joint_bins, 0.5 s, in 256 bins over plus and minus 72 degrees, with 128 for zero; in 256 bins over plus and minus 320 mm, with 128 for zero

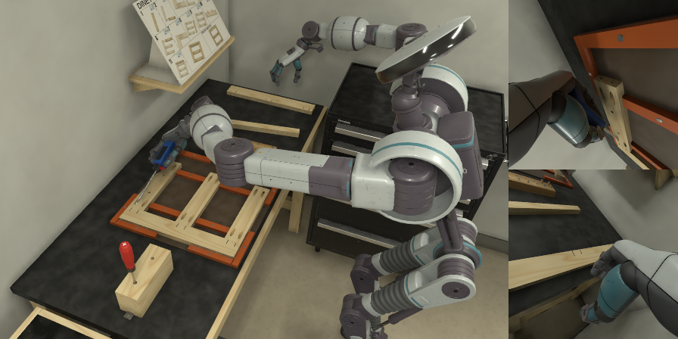R joints 99 82 -84 73 124 -56 -60, 668 -701 66, 0 1 -100, 79 61 0, 69, tips 21 13 153, 30 103 155, 5 103 155. L joints 106 3 -98 58 30 -98 8, 901 52 70, 1 96 -30, -87 15 47, 35, tips 24 -31 153, 29 -87 155, 6 -85 153. Torso joints 444. Base. Camera 150 1097 1154, 26 -70 -66, -93 -37 3

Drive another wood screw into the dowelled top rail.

128 128 128 128 128 128 128 148 128 128 128 128 128 128 128 128 128 128 129 128 129 128 128 128 42 128 128 128 128 128 128 128 128 128 128 128 128 128
